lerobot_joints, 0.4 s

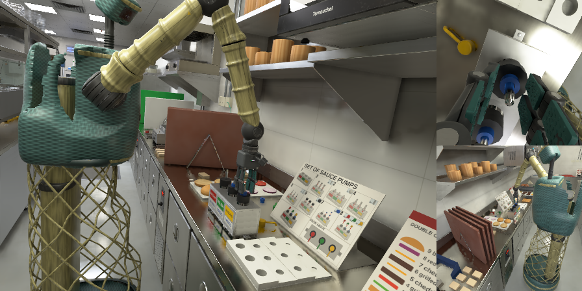R joints 139 19 -6 117 -27 -22 85, 630 -381 181, -1 0 -100, -97 -23 0, 38. Torso joints 833. Base. Camera 241 -1396 544, 24 95 -19, 97 -23 11
{"j1.pos": 138.9, "j2.pos": 19.1, "j3.pos": -6.1, "j4.pos": 116.6, "j5.pos": -27.4, "j6.pos": -22.2, "j7.pos": 84.9, "grip.pos": 33, "t1.pos": 832.9, "forward.pos": 0.0, "left.pos": 0.0, "turn_left.pos": 0.0}

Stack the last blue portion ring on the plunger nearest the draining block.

{"j1.pos": 142.8, "j2.pos": 16.8, "j3.pos": -2.3, "j4.pos": 114.7, "j5.pos": -24.5, "j6.pos": -28.9, "j7.pos": 86.8, "grip.pos": 33, "t1.pos": 833.8, "forward.pos": 0.2, "left.pos": 0.0, "turn_left.pos": 0.0}
